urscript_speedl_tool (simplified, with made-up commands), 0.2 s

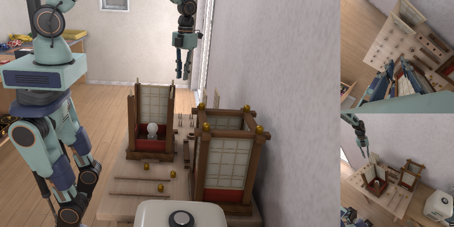R 70 336 1171, 0 100 -1, 77 0 -64, 24. Base. Camera 601, 2 41 91, 100 -4 0

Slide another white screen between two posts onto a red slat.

speedl(in_tool([0.198, 0.083, 0.060, 0.02, -0.01, -1.12]), a=5)
rq_move(211)
set_base([0.000, 0.000, 0.00])
